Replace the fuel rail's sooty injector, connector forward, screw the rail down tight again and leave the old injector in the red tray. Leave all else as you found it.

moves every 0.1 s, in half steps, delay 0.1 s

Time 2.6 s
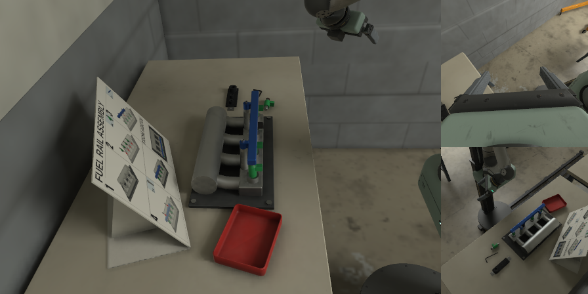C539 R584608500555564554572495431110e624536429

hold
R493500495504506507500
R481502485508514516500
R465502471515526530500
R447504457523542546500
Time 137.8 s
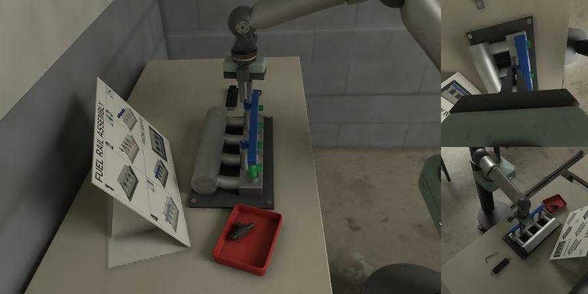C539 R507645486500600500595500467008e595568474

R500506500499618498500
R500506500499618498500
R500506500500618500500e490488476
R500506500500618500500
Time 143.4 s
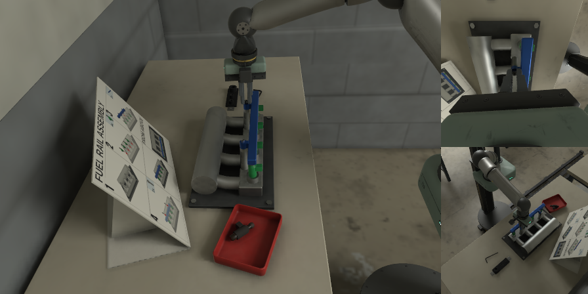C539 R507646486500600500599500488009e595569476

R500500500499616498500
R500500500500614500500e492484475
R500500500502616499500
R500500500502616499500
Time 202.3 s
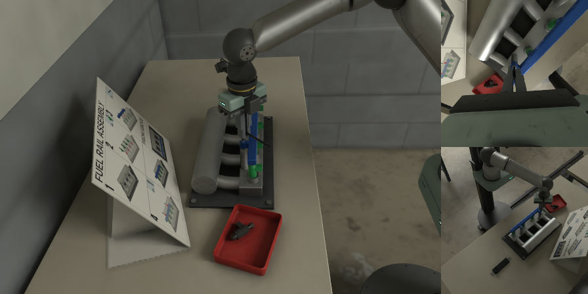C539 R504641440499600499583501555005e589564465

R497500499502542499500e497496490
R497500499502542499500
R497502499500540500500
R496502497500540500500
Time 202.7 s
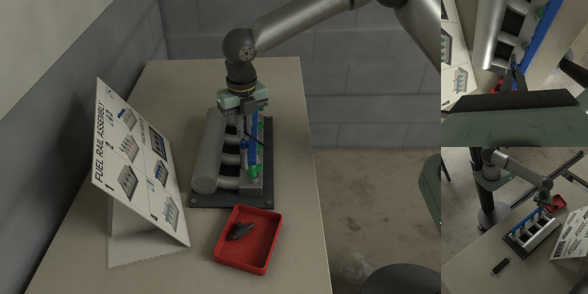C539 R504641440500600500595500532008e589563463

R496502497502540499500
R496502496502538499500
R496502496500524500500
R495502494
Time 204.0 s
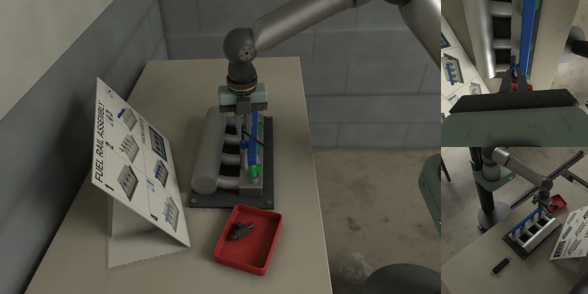C539 R503641441499600500600501503011e590561460

hold
R501500497499502498510
R501500497499502498507
hold
hold
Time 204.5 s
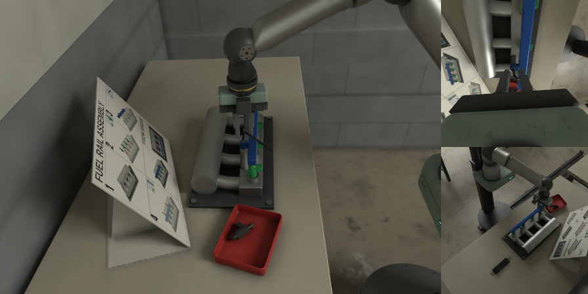C539 R504641441499600500600501503017e590561460

hold
hold
R499502494504486503500
R499502489509468504500
R503500487514444511500
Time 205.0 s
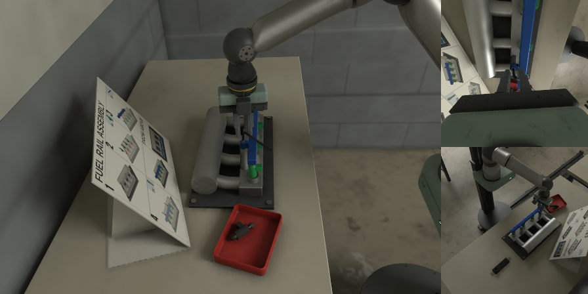C539 R504642440499600501600501506018e590561460

R507500487519426515500
R514500484521428519500
R517502476519442524500e549466495
R524504468515466530500
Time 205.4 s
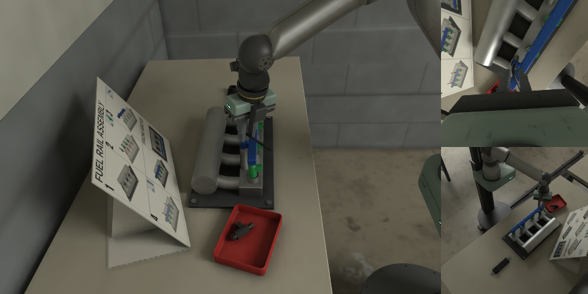C539 R505642437485598511584507553018e595556459

R526504462510492533497
R515504463501516529497
R500504469490536521500
R483500475483550511500
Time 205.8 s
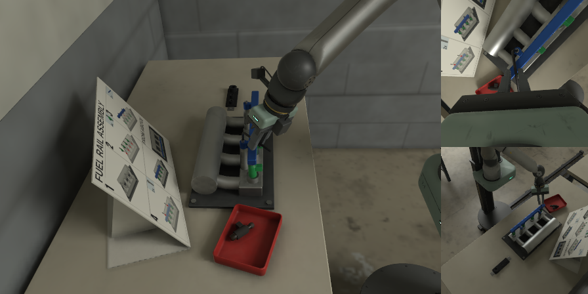C539 R510643430462591516576520562015e605547451

R469498478479560506500
R461500481476564505500
R460498487476564505500e455522496
R458498492475564504500
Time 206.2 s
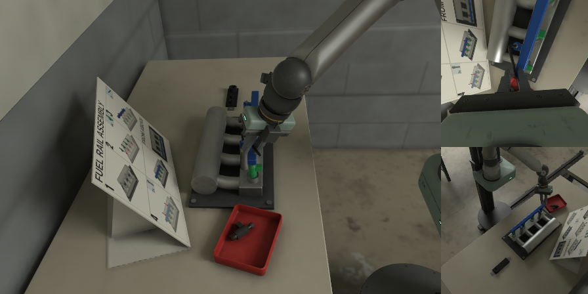C539 R505643427464591520592532521016e600547445

R456498498475564504500
R456498502476564505500
R458498506479560506500
R464498509483548506500
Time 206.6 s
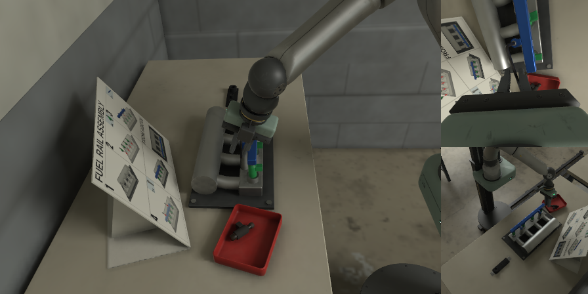C539 R498643426472594519590533470017e592552445

R472498507488534504500
R480496505493518504500
R484496504497506504500
hold
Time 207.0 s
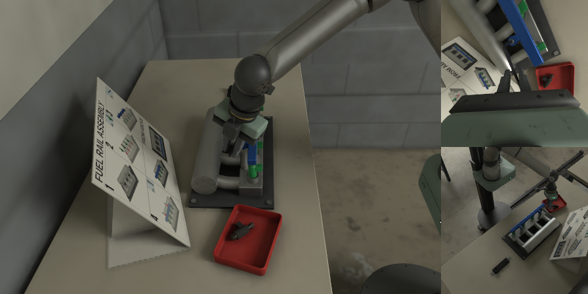C539 R495643427475595517579530446017e589554444

hold
R494500501503494501503
R500500500504486498500
R511500504504480491500
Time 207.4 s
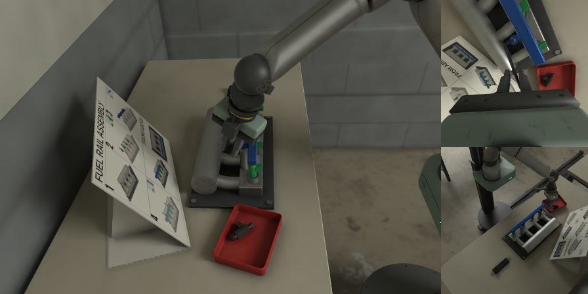C539 R494643427474595517579531448020e589554444

R520498512504478482500
R522498525500484473500
R522498534497494468500e480528530
R521496537495498469500
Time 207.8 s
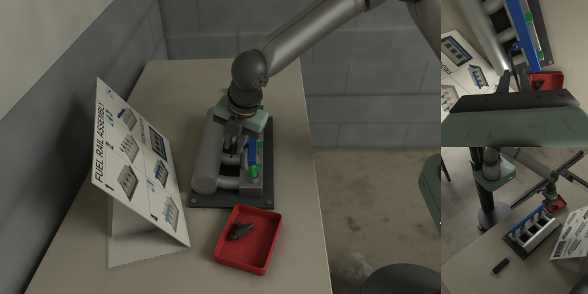C539 R498643431487598516590518461020e587557449

R518496536495500473500
R513496525497500481500
R508498516498500487480
hold
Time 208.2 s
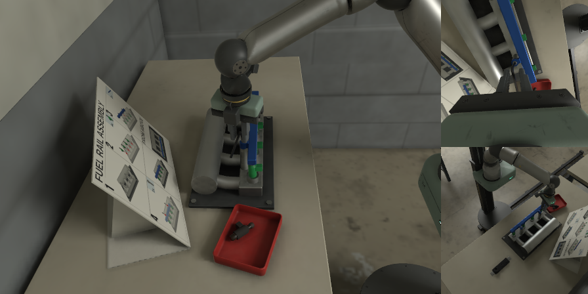C539 R501642437503599513592502461020e584561452

R502500504
hold
hold
hold
R502498504496502502500
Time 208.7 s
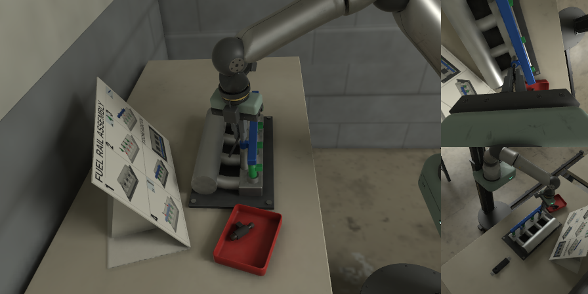C539 R501641438505599512592500462004e584561453

R502494504491502505500
R504482507489500505500
R504468512489500505500
R505454529491500505500
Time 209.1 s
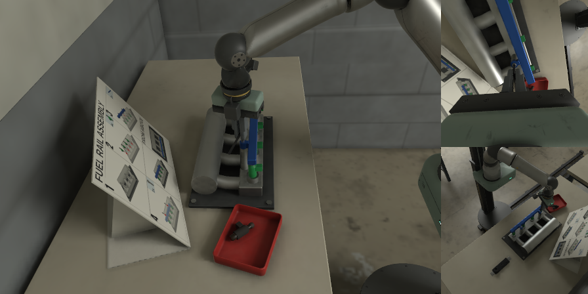C539 R502640439503600506592500461004e586561455

R504448547493500504500
R507450572
R509460594
R511480606e519512537
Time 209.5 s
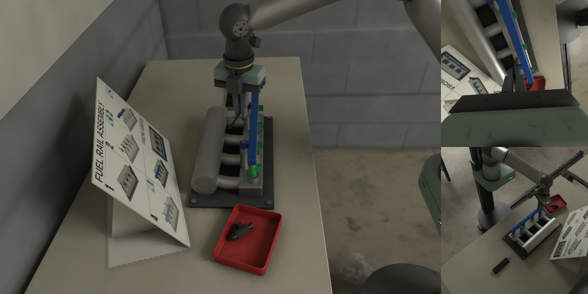C539 R503629449500600501592500461004e592558459

R511500611
R510522605
R510538591
R507546568
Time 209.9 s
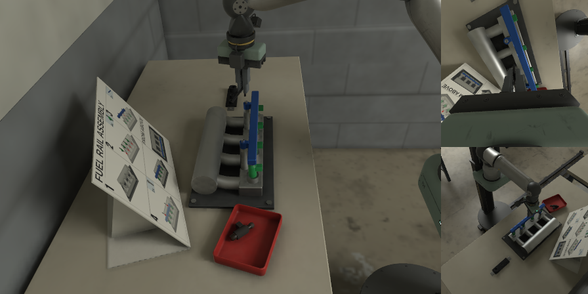C539 R506630475500600500592500461004e595563469

R505548545
R501534520
R501518506
R501506502
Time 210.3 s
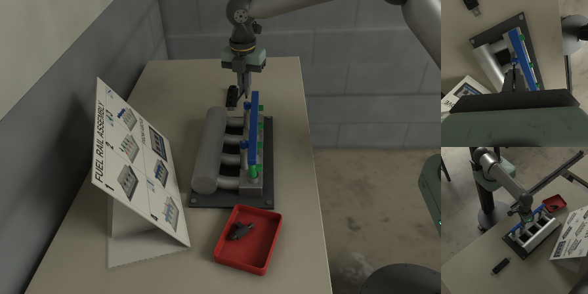C539 R506638484500600500592500461004e595566472

R500502500
hold
hold
R500500500
R500504500
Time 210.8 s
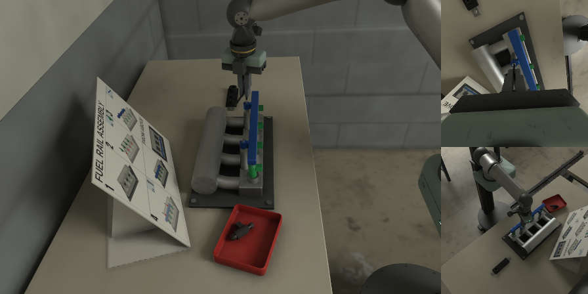C539 R507639484500600501592500461004e595566472

R497510499
R497512499
R499510498498500501500
R500500500500500500500
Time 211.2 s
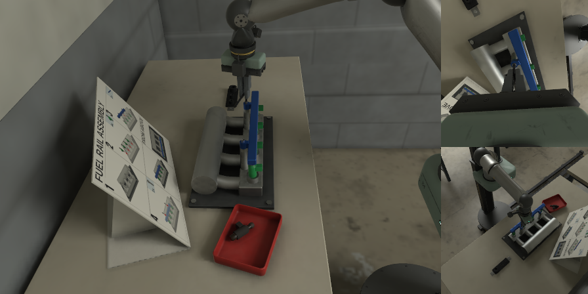C539 R506640484500600501592500461004e595566472

hold
hold
hold
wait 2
R499502498498498501500
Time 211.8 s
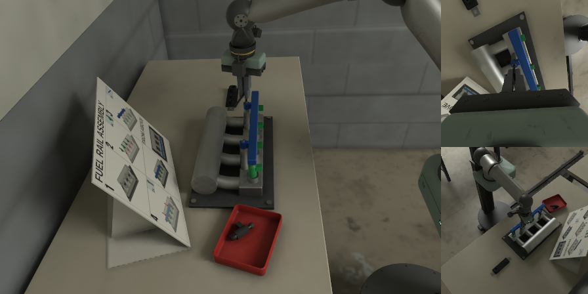C539 R506640484500600501592500461004e595566472

R498504496496498502500
R498502496
hold
R500502496
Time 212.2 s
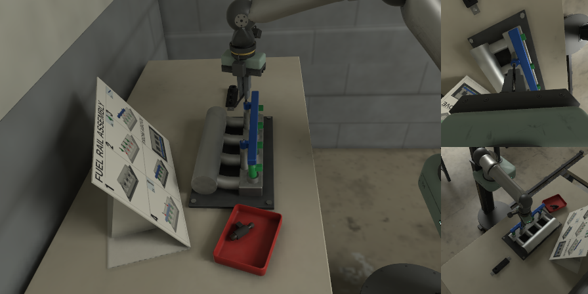C539 R506641483500600500592500462004e595566473

R503502496
R504502498
R503502501
R501502502
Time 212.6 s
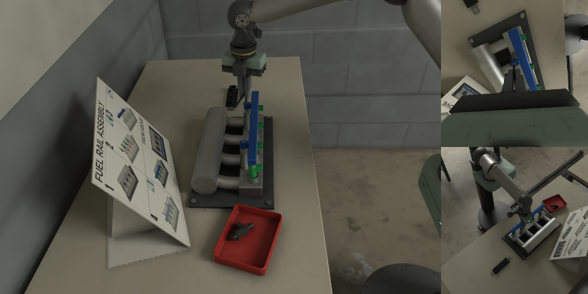C539 R506640483499600500593501462004e595566473

R499502503
R496502502
R496502500
R495502498
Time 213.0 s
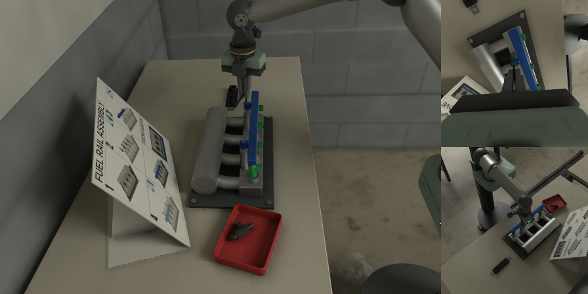C539 R506641483500600499592500462004e595567473

R497502495
R499502494
R502502495
R504502498
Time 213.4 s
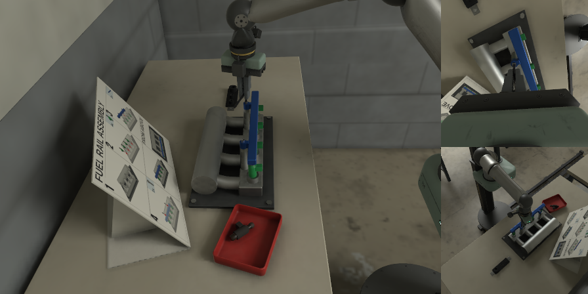C539 R506641483500600500592500462004e595566473

R504502500
R504502503
R500502504
R497502504
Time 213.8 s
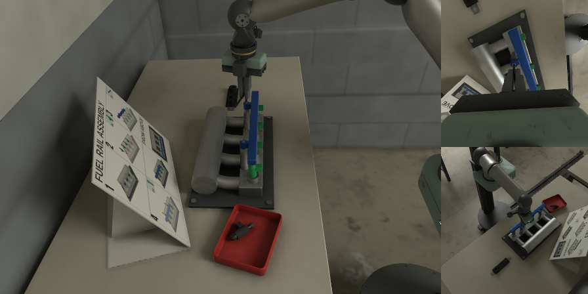C539 R506640483499600499593501462004e595566473

R494502501
R497502499
R499502498
hold
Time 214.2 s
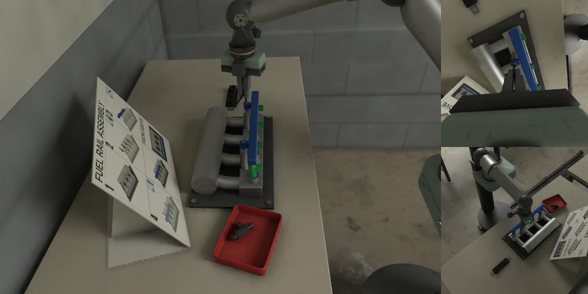C539 R506641483500600499592500462004e594567473

R499502498500500500500
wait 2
R499504498
R499506498500502500500
R497506499500516500500
R497506499500530500500
